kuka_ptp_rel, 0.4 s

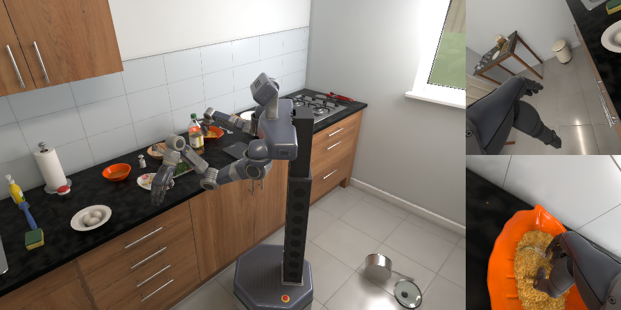R joints 67 66 -59 58 30 -71 40, 532 -632 16, 0 0 -100, 55 -83 0, 12, tips 18 28 106, 17 67 108, 6 44 74, -10 40 66, -21 39 59. L joints -20 64 28 96 -68 -113 19, 497 313 191, 2 -2 -100, -36 -93 1, 96, tips 15 12 123, 21 -106 124, 4 -106 125, -13 -107 122, -28 -104 102. Torso joints 570. Base. Camera 14 1318 982, 14 -86 -50, -99 -13 -4

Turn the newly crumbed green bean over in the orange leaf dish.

R: PTP_REL {A1 -0.52, A2 -0.28, A3 0.14, A4 -1.74, A5 -0.19, A6 1.42, A7 -0.49}
R: GRIP(12.2)
L: PTP_REL {A1 -0.04, A2 0.01, A3 -0.02, A4 -0.10, A5 -0.02, A6 0.01, A7 0.09}
